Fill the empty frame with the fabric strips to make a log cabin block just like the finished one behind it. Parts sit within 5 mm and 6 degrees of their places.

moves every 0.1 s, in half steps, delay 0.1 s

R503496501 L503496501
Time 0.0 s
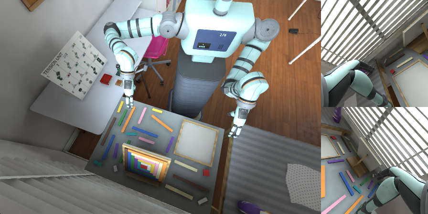C566 R464666329500600500491500400081t513490603i518589604m503590605e433641416 L576658293500600500509500600080t513510603i518411604m503411605e595675353

B503496496
L503498503 B510487486
B519475473
B526464462
B531457455
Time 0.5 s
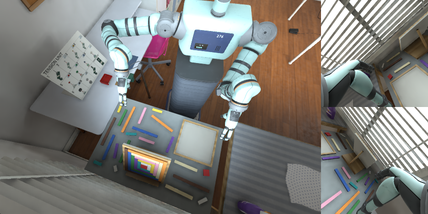C566 R449665331499600500484500401081t513490603i518589604m503590605e422641419 L558658288499600500517500599080t513510603i518411604m503411605e579675345

R487506498 B532456454
B530459457
B525467465
B517477475
B507490488
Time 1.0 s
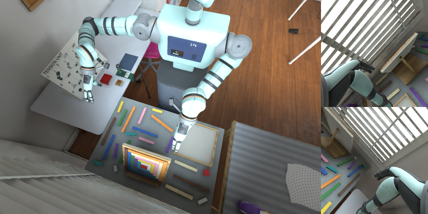C566 R412667337501600500470500405081t513490603i518589604m503590605e402640429 L514659278501600500531499595080t513510603i518411604m503411605e546675333

hold
hold
hold
L493498498
hold
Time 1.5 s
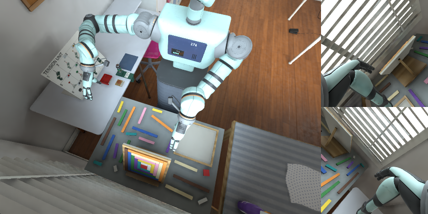C566 R414666338500600500469500405081t513490603i518589604m503590605e402641429 L515658278500600500531500595080t513510603i518411604m503411605e546675332

hold
hold
hold
hold
hold
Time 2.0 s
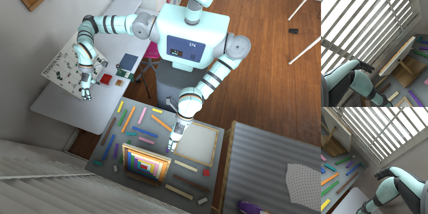C566 R413666337500600500469500405081t513490603i518589604m503590605e401641429 L515658278500600500531500595080t513510603i518411604m503411605e545675332

Li499500500m500504500
Li498500500m500524497
Li496500500m501545480
Li496500500m501544466
Lm501527462
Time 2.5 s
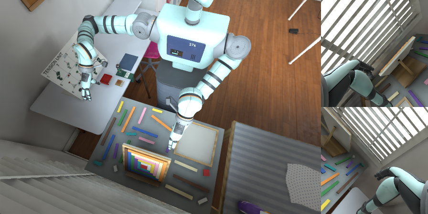C566 R413667337500600500469500405081t513490603i518589604m503590605e401641429 L514658278500600500531500595065t513510603i514411604m504454587e545675332

Lm500510477
Lm501502493
Lm500500497
R502500499 L504498499t500498501i500502501
R496516493508492498500 L511512488499500498500t500493501i500508501e535510479
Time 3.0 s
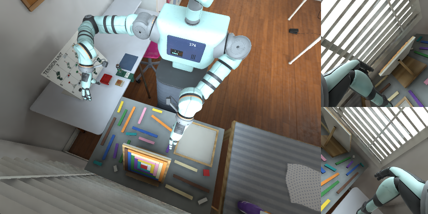C566 R413667337500600500469500405081t513490603i518589604m503590605e401641429 L514658278500600500531500595060t513510603i513413604m505463564e546675332

R488536483517484495500 L520532475498500494500t500488501i500512501e574516456
R482558468525478494500 L531552457498502492500t500488501i500512500e617516439
R477574459532470496500 L539568444498502492500i500511500e641504434
R477576459532470496500 L544580438497502490500t500494499i500511500e628498452
R481568464529472497500 L545584436497502490500t500497498i500511500
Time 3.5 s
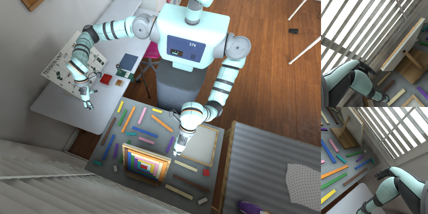C566 R407684329503597525491525404081t513490603i518589604m503590605e402649413 L522674266509600498532499595036t513496605i513431606m505463563e574677318

R485550478521478502500 L544582438495502491500t500493499i500504500
R492532488513486502500 L542582439495502491500t500490500i500504500
R496516495507492502500 L542586441495502491500t500494500i500501500
R499504498 L542588439495504491500t500495500i500510499m500500499
R502498499 L542588439495504491500t499500500i500502500
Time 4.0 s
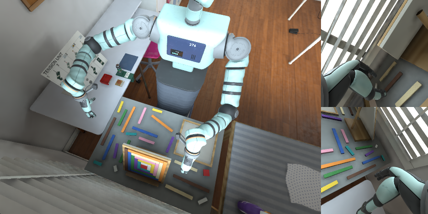C566 R404693326498593537503537407081t513490603i518589604m503590605e403653403 L533698248519598494534499594023t513487605i513439605m505463563e589677317

L542590439495502491500t500498500i500501500
L539592442493502492500t500496500i500497500
L536594447493502492500
L529586458495502491500
L522574468496502495500
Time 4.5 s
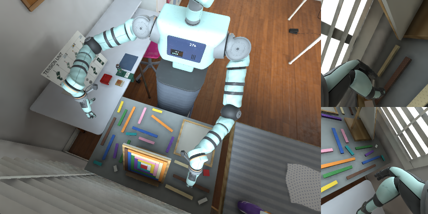C566 R404693325498593537503537407081t513490603i518589604m503590605e404653403 L543724233527596491535499594019t513483605i513439605m505463562e588675315

L515556481497502497500
L508538491
L504520499498500501500
L503506501
hold
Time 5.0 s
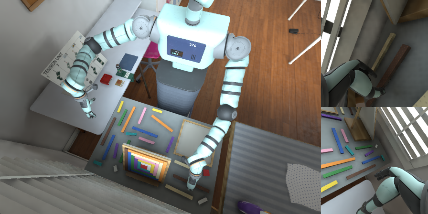C566 R404693325498593537503537407081t513490603i518589604m503590605e404653403 L545734230529595489536500593019t513482605i513439605m505463562e584675315

L501498502
hold
hold
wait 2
L503494503
R503494503 L504492505
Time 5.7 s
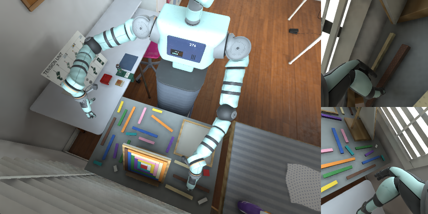C566 R404693325498593537503537407081t513490603i518589604m503590605e404653403 L545734230529595489536500593019t513482605i513439605m505463562e583675315

hold
hold
hold
R503496501 L499510503t499496500i499503500
L495520504t499495500i499505500
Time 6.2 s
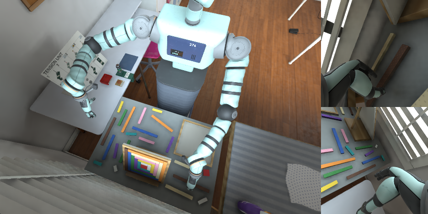C566 R404692326498593537503537407081t513490603i518589604m503590605e403653403 L545735230529595489536500593018t513482605i513439605m505463562e583675315

L497516503t500495500
L501506502t500495500i500505500
L503500501t500495500i500505500
Lt500496500i500505500
Lt500495500i500506500
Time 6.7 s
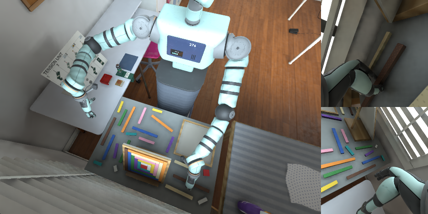C566 R404692326498593537503537407081t513490603i518589604m503590605e403653403 L544737230529595489536500593007t513475605i513446606m505463562e581675315

L503490503500502500500t500498499i500502499
L507470508500506500500t501494498i501506498
L511450515499512498500t501490497i502510497m500500497e551504501
L525442534501526497500t501489497i502511497
L538440555506542498500t501489497
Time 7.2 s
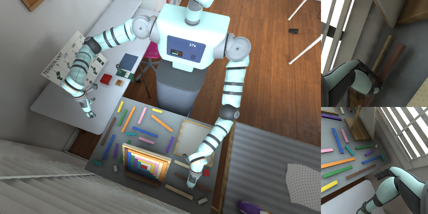C566 R404692325499593537503537407081t513490603i518589604m503590605e403653403 L546729234529595486546499589005t513473604i513448605m505463560e593677316

L546448567505552496500m500500497
L549462571505556494500
R503496501 L550474573505558494500m500500497
L550482573505558494500
L549488571505558494500m500500498
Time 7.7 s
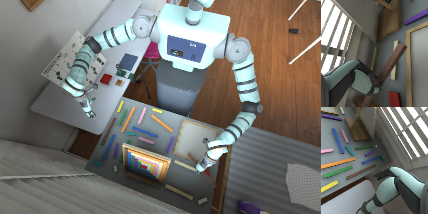C566 R404692326498593537503537407081t513490603i518589604m503590605e403653403 L559719252523594475584494554005t513473604i513448605m505463556e622674324

L549492571505558494500
L550498573503558495500m500500498
L550504573503558495500
L549512571502558493500
L548520569500556494500m500499498
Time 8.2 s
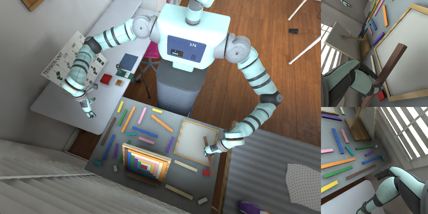C566 R404692326498593537503537407081t513490603i518589604m503590605e403653403 L571720271513593466599487503005t513473604i513448605m505463554e641665334

L544528562501550496500
L537534551499542496500
L525536532499528498500
L514530517501514497500
L505518509
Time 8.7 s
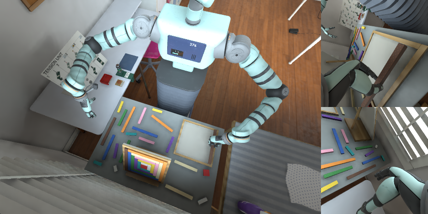C566 R404692326498593537503537407081t513490603i518589604m503590605e403653403 L579729282504593463594484471006t513473604i513448605m505462552e646665340

L501506504
L501500502500500500500
hold
hold
L497498499499498504500
L495502497500496506500
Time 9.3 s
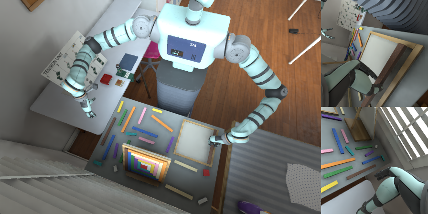C566 R404692326498593537503537407081t513490603i518589604m503590605e403653403 L579730282504593463594485471006t513473604i513448605m505462552e646666341

L498510501499496504500
L501516504
L502512506498500501500
L502504508
L502500508
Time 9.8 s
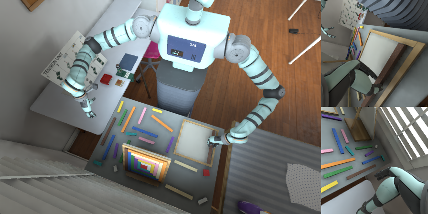C566 R404692325498593537503537407081t513490603i518589604m503590605e403653403 L579734283502593462595487473006t513473604i513448605m505462552e646668342

hold
hold
hold
Lt502489497
hold
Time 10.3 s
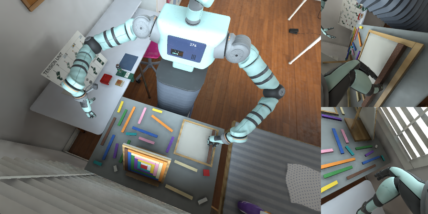C566 R404692325498593537503537407081t513490603i518589604m503590605e403653403 L579734283502593462595487473006t513473604i513448605m505462552e646668342

hold
Rm500499500
Ri498500500m500487500
Ri497500500m500460488
Ri496500500m501454471
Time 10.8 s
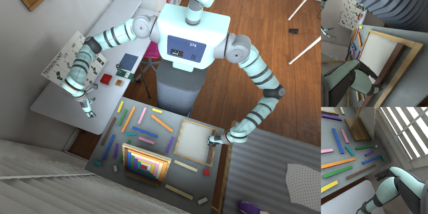C566 R404692325498593537503537407078t513490603i516589604m503572604e403653403 L579734283502593462595487473006t513473605i513448605m505462552e646668342

Ri497500500m502465461
Rm502485469
Ri499500500
hold
hold
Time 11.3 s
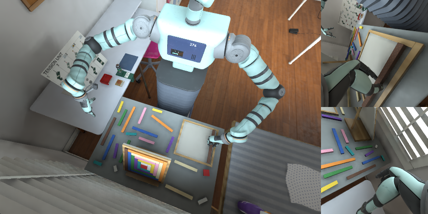C566 R404692325498593537503537407061t513490603i513589604m505537563e403653403 L579734283502593462595487473006t513473605i513448605m505462552e646668342

R505506496499488503500t500505501i500495501 L501502502504500499500t501494498i500505498
R509518489495474504500t500511501i500489501 L501504502506498498500t499500500i500501500
R513530481492462507500t500513501i500489501 L501502502504498499500t500501500i500499500
R514536479488454508500t500512500i500488500 L501500502502500499500t500502500i500499500
R518542476486448509500t500511500i500487500e523550487 L501496502t501502500i500498500
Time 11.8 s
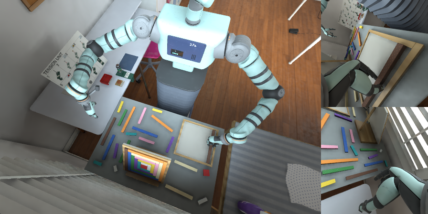C566 R406699321485594529526532409041t513503605i513576605m505537563e406659401 L579735283503594465595487473008t512475605i513446606m505462552e645668341

R517544474486446509500t500512500i500488500e527550485 L501494504t501503500i500497500
R515546474485446507500t500502500i500498500 L509492501t500507500i500493500m500501504
R515548474483444505500t500509499i500493499m500500499 L518492497m500501505
R515550474482444503500t500499500i500498500m500499500 L522494495m500500505
R515552474484446501500t500503500i500495500 L522494495m500500505
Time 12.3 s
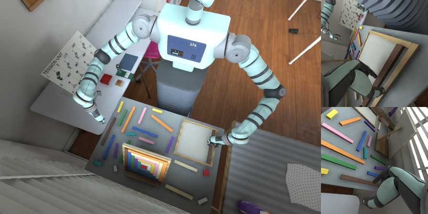C566 R410712313471596503568523430024t513514604i513563605m505537562e413671397 L582734283503594465595487473018t512482605i513439606m505463557e646667342

R515554474483446499500t500503500 L514494498m500500505
R514556477483446499500t501510499i501491499m500500499 L504494501m500500502
R511554480485452498500t500501500i500499500m500501500 L497490503m500500502
R509550482487460498500t500504500i500497500 L491482505i500501500
R507540487491472499500t499499501i499503501 L491468505503498501500
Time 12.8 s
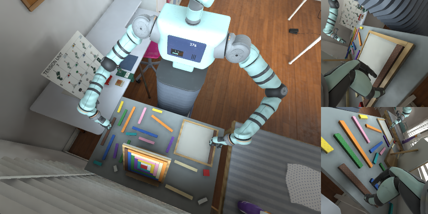C566 R414728305478595478593513465017t513518604i513559605m505537562e421678390 L583732282503594465595487473019t512483605i513438606m505463561e647665342

R502530493494484500500 L492454507505494503500m500500501
R501516497t500499500 L485440511513482502500
R501504502 L475430514522472504500
L470432518525468507500
R499498503 L466440519528466508500
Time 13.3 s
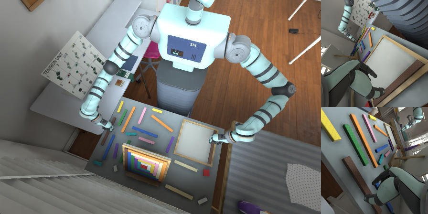C566 R414733304480594474595512472018t513518605i513561606m506537563e423679387 L577717286505598480599493490019t512483605i513439606m505463562e649656339

L470452518526470509500
L476464516521474508500
L483474512515482508500
L490482507511488507500
L494490506
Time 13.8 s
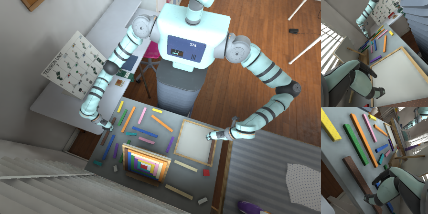C566 R414733304480594474595512471018t513518605i513561606m506537563e423679387 L571708290501600499599500511019t512483605i513439606m505463562e649652336

L497494503503498501500
L499496503500498500500
R501498502500498500500
hold
R501496502
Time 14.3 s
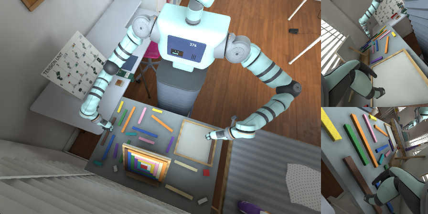C566 R414733304480594474595512472018t513518605i513561606m506537563e423679387 L571708290500600500599500512019t512483605i513439606m505463562e649651336

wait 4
R499498503
L498498501
hold
hold
hold
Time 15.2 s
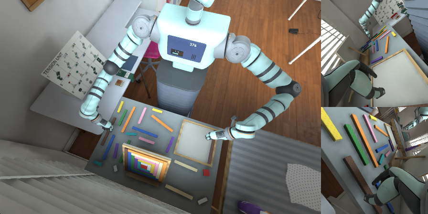C566 R414733304480594474595512472018t513518605i513561606m506537563e423679387 L570708290500600500599500512019t512483605i513439606m505463562e649652336

R499510504500502500500t500505500i500493500
R499522504500504500500
R499516504t500505500i500493500
R501506502t500505500i501493500
Ri501493500
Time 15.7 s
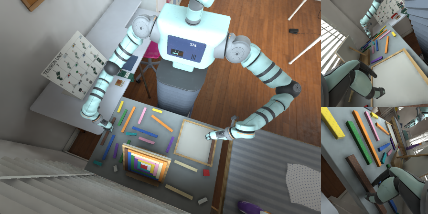C566 R413737304480594474595512471009t513523605i513553606m506537563e424680387 L570708290500600500599500512019t512483605i513439606m505463562e649652336

R501500502t500504500i501493500
Rt500503499i501494498
R499496503t500508498i501491497m500500498
R503478503500502500500t501512496i502488495m500500497
R511454503500504500500t501510497i502491496
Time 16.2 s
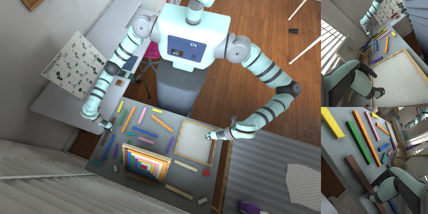C566 R414735304480594474595512470007t513524605i513550606m506537561e423680388 L570708290500600500599500512019t512483605i513439606m505463562e649652336

R528436504501508502500t500507498i501494498m500500497
R547428504499514503500t500506498i500495498
R564428505498518501500t501507498i501493498m500500497
R576434504500522500500t501508498e496504516
R585440503502524499500t501509498i502491497m500500497
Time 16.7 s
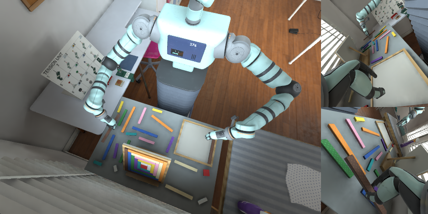C566 R428717305474594477589514457007t513524604i513550606m506537557e420679395 L570708290500600500599500512019t512483605i513439606m505463562e649652336

R585448505500524500500t501510498i502490497
R579456505501522502500t501511497i501489496m500500498
R568466504500520500500m500500498
R549476504500514500500
R532484503502508499500m500501498
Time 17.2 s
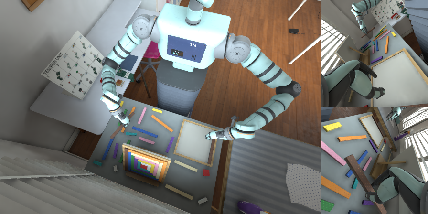C566 R447707306469593483579515440006t513524604i513550605m506537554e420679393 L571708290500600500599500512019t512483605i513439606m505463562e649652336

R516490504502504499500t501509497i502491497
R505494503499502498500t501506498i501494498
Rt501505499i501495499m500499501
Rm500499502
Rt500505499m500499503 B500500501
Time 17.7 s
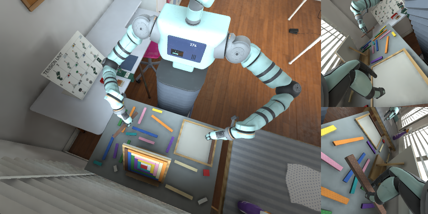C566 R449706306469594484578515439007t514524604i513550606m506537554e421679392 L570708290500600500599500512019t512483605i513439606m505463562e649652336

B498503511
B496509528
B493514544
R509494501 B491517554
B491517555
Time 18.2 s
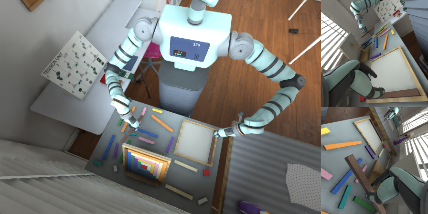C566 R467707297472594481585515449007t513524604i513550606m506537556e429679379 L590708296501600500597500524019t512483605i513439606m505463562e663652352

B493515547
B495510531
B498504513
hold
hold
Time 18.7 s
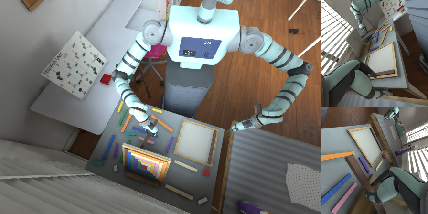C566 R483706292473594478589515457007t513524604i513550606m506537556e437679370 L606708303500600499594500533019t512483605i513439606m505463562e672652365

hold
L506498505
hold
hold
hold
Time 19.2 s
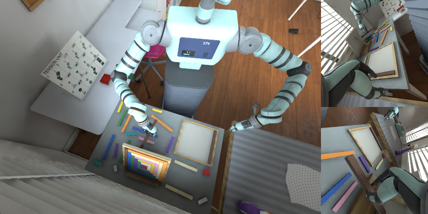C566 R484706292473594478589515457007t513524604i513550606m506537556e437679370 L606708303500600500594500533019t512483605i513439606m505463562e672652365

hold
hold
R499494503 L499494503
Re496506493 Le503504497
Re492514488 Le505508496
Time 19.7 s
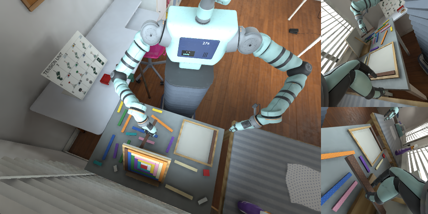C566 R483706292473594478589515457007t513524604i513550606m506537556e437679369 L605707303500600499594500533019t512483605i513439606m505463562e672652365

Re489518485 Le507510496
Re488516483 Le507508496
Re486518481 Le507508496
Re485520479 Le506508494
Re487518479 Le506508494
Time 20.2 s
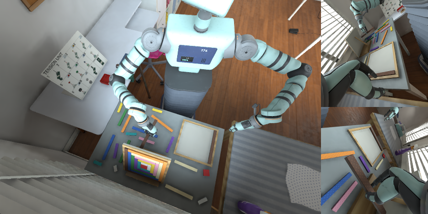C566 R483706292473594478589515457007t513524604i513550606m506537556e433685365 L605708303500600500594500533019t512483605i513439606m505463562e674654364

Re488514483 Le505508496
R501496502e491512484 L501498502e503508497
Re494510487 Le501506497
R499498503
hold
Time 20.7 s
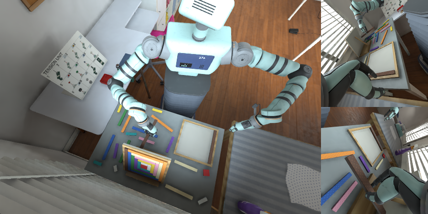C566 R483706292473594478589515457007t513524604i513550606m506537556e430688362 L606708302500600500594500533019t512483605i513439606m505463562e675655363

hold
L499500504
hold
hold
R525502507501514502500
R555504515501528502500
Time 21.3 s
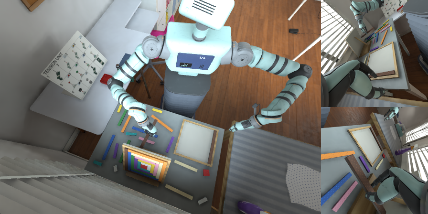C566 R484706292473594478588515456007t513524604i513550606m506537556e431688361 L605708303500600500594500533019t512483605i513439606m505463562e675655363

R582506521501540504500t501506499e542510452
R600510526501550504500t501507499i501493498e563512434 L501498502
R611512527501558504500t501508498i501492497m500500499e583506424
R617514527503562503500t501509498i501491497m500501498e603496420
R620516530505562503500t501510497i501490496e616488422
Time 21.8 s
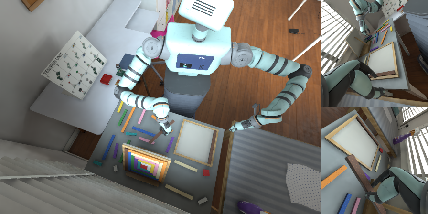C566 R509710298463593495560520422007t514524605i513550606m506537555e450689343 L605708302500600500594500533019t512483605i513439606m505463562e675655363

R618518530505562503500t501511497e619472425
R616522531503562501500i502490497m500500499e616430422
R614526530503562501500e621406431
R611530527504562499500e631420455
R607536528506560498500e635444481
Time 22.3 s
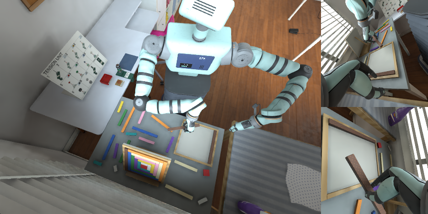C566 R542717307463591520507524403007t514524604i514550606m506538553e485671324 L606708302500600500594500533019t512483605i513439606m505463562e675655363

R589540525505552496500e614480504
R571542520503542497500e589510518
R544540514501526496500
R522532510501514496500
R506518506
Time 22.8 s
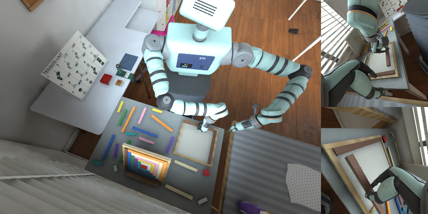C566 R562729312474590535471527408007t514524604i514550606m506538553e506671327 L606708303500600500594500533019t512483605i513439606m505463562e675655363

R501506502e505500503
R499500503e504490499
R499498503e503490497
Re501496497
hold
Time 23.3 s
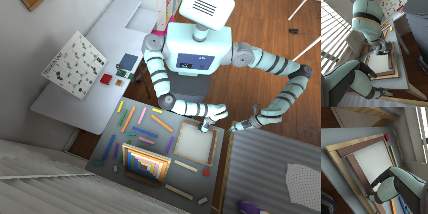C566 R563731312475590535470528409007t514524604i514550606m506538553e507669327 L606708303500600500594500533019t512483605i513439606m505463562e675655363

hold
hold
R498506501501500502500
R499514498501500504500e516500505
R504510499501500504500e520492504
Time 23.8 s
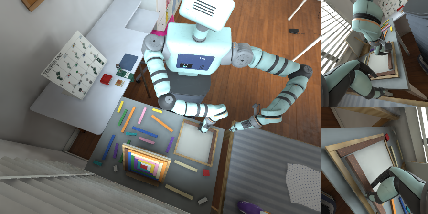C566 R562732312474590536470528409007t514524604i514550606m506538553e508669327 L606708303500600500594500533019t512483605i513439606m505463562e675655363

R506502498e518492503
hold
R501496502
hold
hold
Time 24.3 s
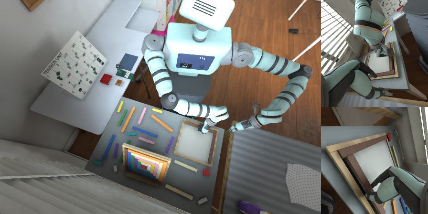C566 R563733311473589536469528409007t514525604i514550606m506538553e510668328 L606708303500600500594500533019t512483605i513439606m505463562e675655363

hold
R499502503497500497500t501506498i501495498
R497506505496500493500t501500500i500499500
R497504503t500499500i500501500
Rt500498500i500501500
